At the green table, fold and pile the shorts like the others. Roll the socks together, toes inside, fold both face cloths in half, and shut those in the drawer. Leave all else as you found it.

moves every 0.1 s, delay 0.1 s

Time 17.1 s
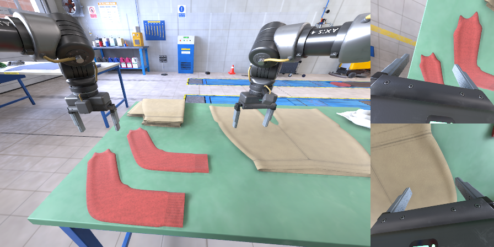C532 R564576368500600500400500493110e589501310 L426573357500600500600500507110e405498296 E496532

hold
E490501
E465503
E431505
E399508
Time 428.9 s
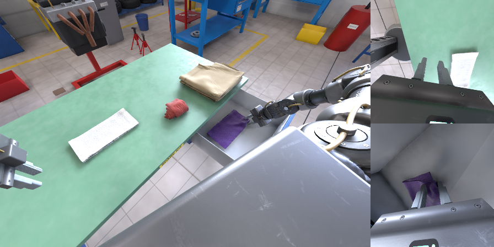C554 R599680387474590536553544427028e628564329 L407596276500600500450500587028e368501235 E470554

R504490495497500498504
R504488494496500497500
R503487492496500497500
R498479490495499496500
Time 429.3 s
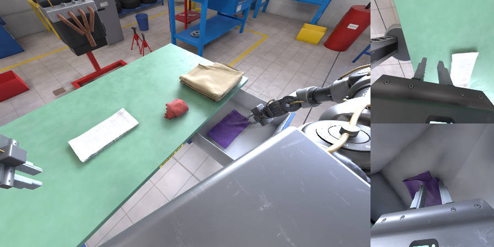C554 R600676385477592532554539425032e631561327 L407596276500600500450500587028e368501235 E470554

R492471486493497494505
R488466485492497494500
R487465484492497494503
R487465484492497493500
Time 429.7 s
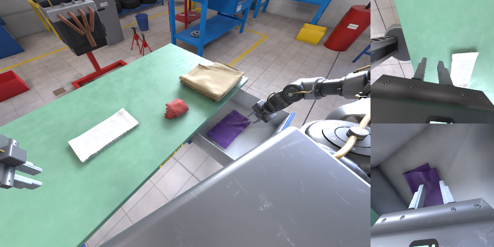C554 R597664379483596523559528424040e634557322 L407596276500600500450500587028e368501235 E470554

R487466484493496493500
R482471482494493494500
R478477480495491495504
R475480479496490496500
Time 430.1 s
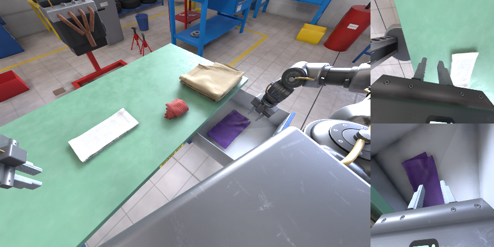C554 R591651372491599513566516427044e634555323 L407596276500600500450500587028e368501235 E470554

R475480479496489496500
R474480478496489496500
R476481480496490497500
R485488487498494498500
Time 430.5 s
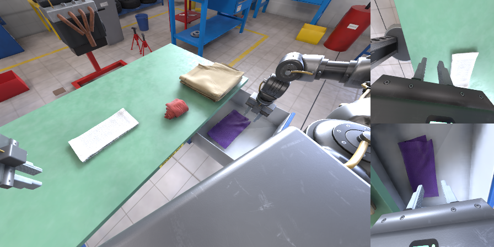C554 R581643363495600507577509437044e631555327 L407596276500600500450500587028e368501235 E470554

R494496495499498499503
hold
hold
hold
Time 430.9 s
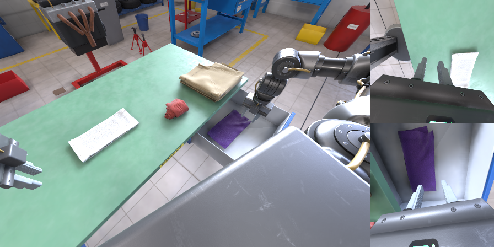C554 R578641361496600506580507440047e630555328 L407596276500600500450500587028e368501235 E470554

hold
R481494495499495500500
R462488490498490500500e480497526
R452485488498488499500e471495534
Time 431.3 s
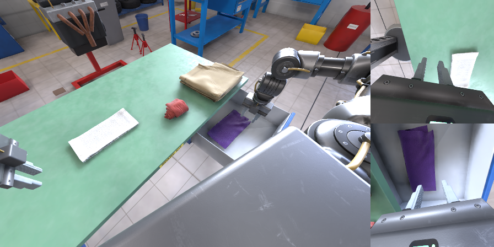C554 R576640360496600505581506442047e629555330 L407596276500600500450500587028e368501235 E470554

R451485487498488499500e467492535
R452486486498488499500e463487535
R453485487498488499500e459478535
R453485487498488500500e454471531
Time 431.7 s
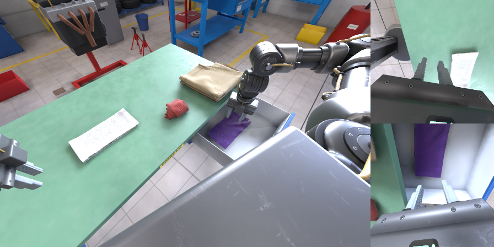C554 R553634354497600502591504458047e611550347 L407597276500600500450500587028e368501235 E470554

R453485487498487500500e450466528
R453485487498488499500e448467525
R452485488498488499500e447473522
R453489491498487500500e450484517
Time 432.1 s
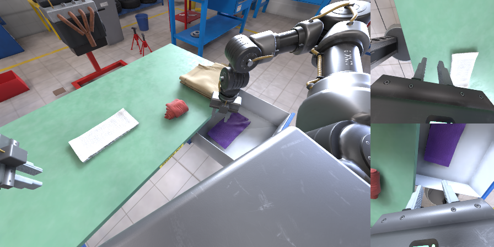C554 R536629350497600499596502473047e595539356 L407597276500600500450500587028e368501235 E470554

R453489494499486501500e452488513
R453491496499486502500e455491510
R453492496500486502500e455491507
R453492496500486501500
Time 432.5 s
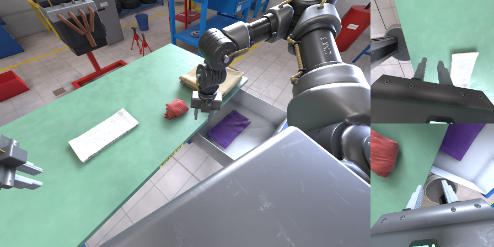C554 R515624347497600497600503494047e569532362 L407597276500600500450500587028e368501235 E470554

R453492496500486501500
R453491496500486501500
R454491496500486502500
R454492496500486502500
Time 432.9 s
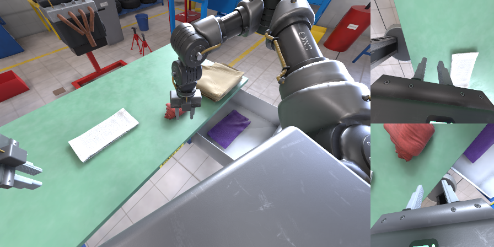C554 R495620345497600496599504515047e550529363 L407596276500600500450500587028e369501235 E470554

R454492496500486502500
R453492496500486501500e456492491
R454493498500486501500e459492490
R455500506500486502500e462499490
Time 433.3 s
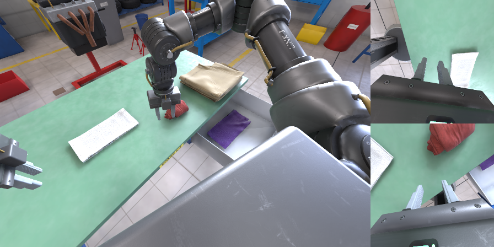C554 R476617343496600495594505534047e532527359 L407596276500600500450500587028e368501235 E470554

R459508515500487502500
R461513520500487502500
R461513521500487502500
R460513521500487502500
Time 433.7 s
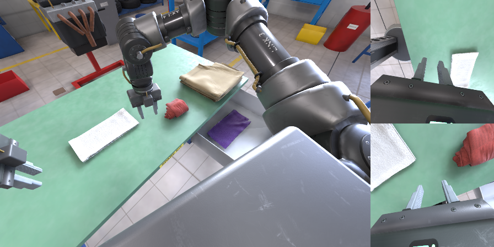C554 R458620349495600494585508552047e518530355 L407596276500600500450500587028e368501235 E470554

R461513520501488502500
R461514520501488502500
R461514520501487502500
R461514521500487502500
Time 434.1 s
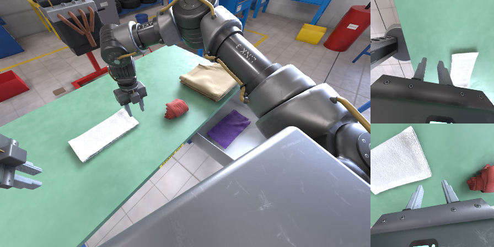C554 R442625357494600493574510566047e501536348 L407596276500600500450500587028e369501235 E470554

R464513520500488502500
R476508513501492501500
hold
hold
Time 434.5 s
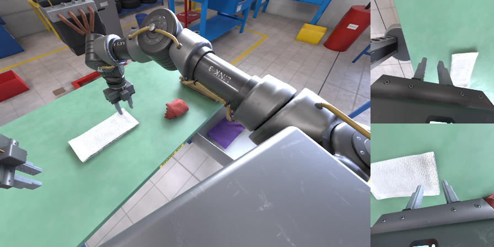C554 R430629363493599492564511576047e489543338 L407596276500600500450500587028e369501235 E470554

R502500501
hold
hold
R501510499500501500500
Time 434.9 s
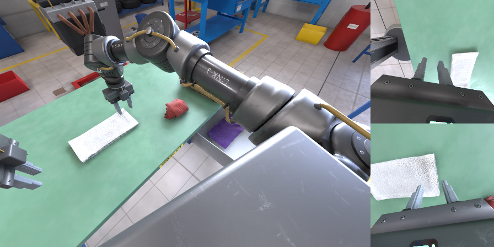C554 R430629364493599492564510576047e488543338 L407596276500600500450500587028e368501235 E470554

R502520498
R503525498500501500500
R502523500500501500500
R501518499500501500500
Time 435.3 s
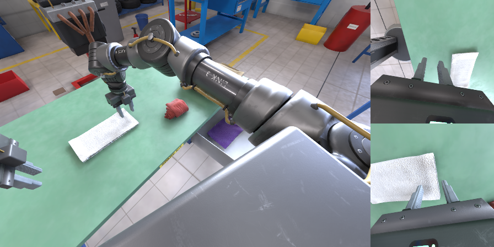C554 R430637363493599492565510576047e488549339 L407596276500600500450500587028e368501235 E470554

R500512499
R500508500
R500507500
R500505500
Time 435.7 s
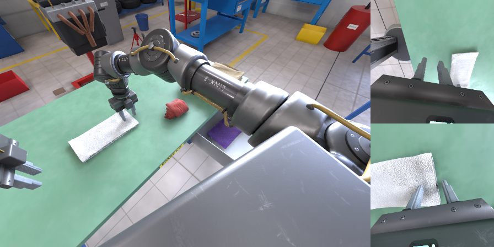C554 R431642363493599492565510575047e488552338 L407596276500600500450500587028e368501235 E470554

hold
hold
R500502500500500500494
R499502499500500500490
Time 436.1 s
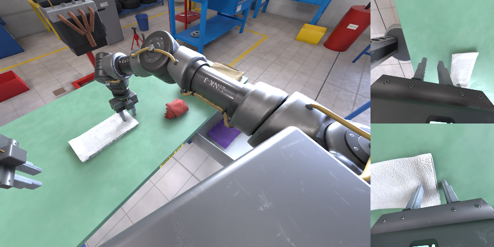C554 R430643363493599492565511575042e488552339 L407596276500600500450500587028e368501235 E470554

hold
R500502499500500500495
R499502499
R499502499500500499495
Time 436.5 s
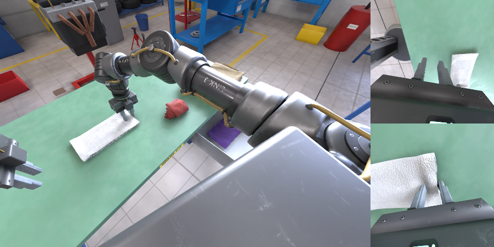C554 R430642363492599492565511575032e488552339 L407596276500600500450500587028e368501235 E470554

R499502498
R500503499501500500495
R500503499
R500503499500500500495
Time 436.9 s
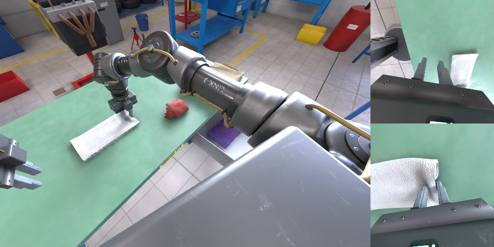C554 R430642362492599492565511575023e488552339 L407596276500600500450500587028e368501235 E470554

hold
R499503499500500499491
R498503497500500499491
R498503497500500499494
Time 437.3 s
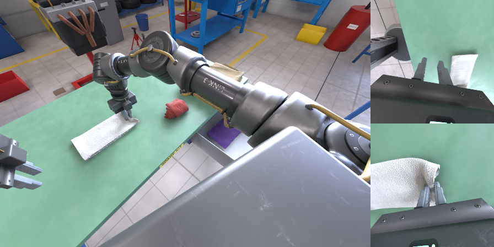C554 R429642362493599492565511575013e487552338 L407596276500600500450500587028e368501235 E470554

R498503497500500500494
R499503498500500500495
R500503499500500500495
hold
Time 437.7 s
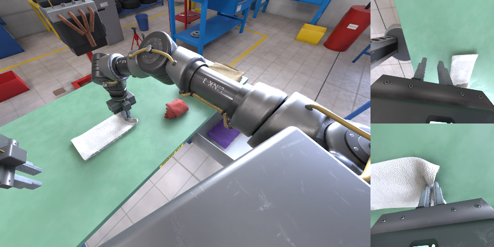C554 R428642361492599493565511575008e487552337 L407596276500600500450500587028e368501235 E470554

hold
R500496499499500500500
R500489498498500501500
R500484498
R500481498498501502500
R500477497
